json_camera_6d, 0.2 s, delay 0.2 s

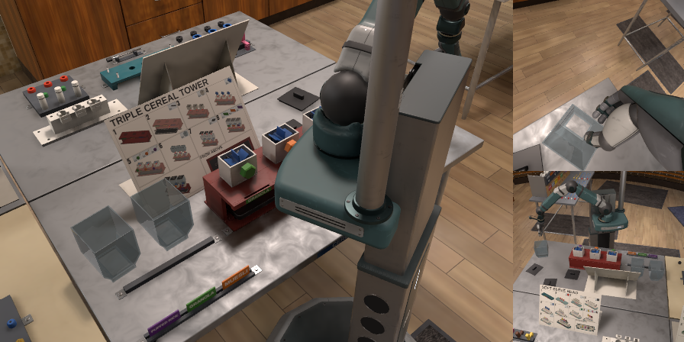R 551 -313 1533, -38 33 87, 72 69 6, 28, tips 15 26 124, 21 69 126, 4 68 125. Base. Camera 1811, -4 -75 -66
{"arm": {"position": [0.551, -0.313, 1.533], "rotation": [0.580, -0.645, 0.497, 0.721, 0.691, 0.056], "gripper": 0.028, "thumb": [0.015, 0.026, 0.124], "index": [0.021, 0.069, 0.126], "middle": [0.004, 0.068, 0.125]}, "base": [0.000, 0.000, 0.000]}

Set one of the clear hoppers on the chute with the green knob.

{"arm": {"position": [0.560, -0.297, 1.549], "rotation": [0.587, -0.650, 0.484, 0.721, 0.691, 0.053], "gripper": 0.028, "thumb": [0.015, 0.026, 0.124], "index": [0.021, 0.069, 0.125], "middle": [0.004, 0.068, 0.125]}, "base": [0.000, 0.000, 0.000]}
